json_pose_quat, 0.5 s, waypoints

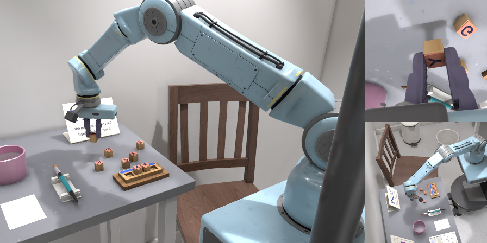R 649 266 875, 0 0 -100, -59 -81 0, 19. Camera -230 563 1281, 75 -54 -37, -57 -82 4
{"arm": {"position": [0.649, 0.266, 0.875], "rotation": [0.002, -0.952, 0.308, -0.001], "gripper": 0.019}}

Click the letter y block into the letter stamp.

{"arm": {"position": [0.520, 0.243, 0.875], "rotation": [0.001, -0.800, 0.600, 0.000], "gripper": 0.000}}
